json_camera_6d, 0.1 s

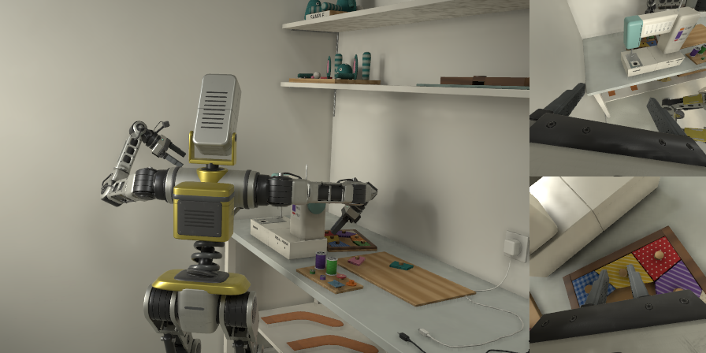R 282 217 2234, -63 76 18, 8 -17 98, 33. L -344 -71 2266, 79 55 27, 4 40 -92, 110. Base. Camera 646, 3 -98 -17
{"right": {"position": [0.282, 0.217, 2.234], "rotation": [-0.776, -0.629, -0.048, 0.077, -0.170, 0.982], "gripper": 0.033}, "left": {"position": [-0.344, -0.071, 2.266], "rotation": [0.614, -0.734, -0.290, 0.039, 0.395, -0.918], "gripper": 0.110}, "base": [0.000, 0.000, 0.000]}

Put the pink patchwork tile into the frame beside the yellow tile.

{"right": {"position": [0.293, 0.209, 2.197], "rotation": [-0.789, -0.609, -0.083, 0.028, -0.171, 0.985], "gripper": 0.040}, "left": {"position": [-0.344, -0.071, 2.266], "rotation": [0.614, -0.734, -0.290, 0.039, 0.395, -0.918], "gripper": 0.110}, "base": [0.000, 0.000, 0.000]}
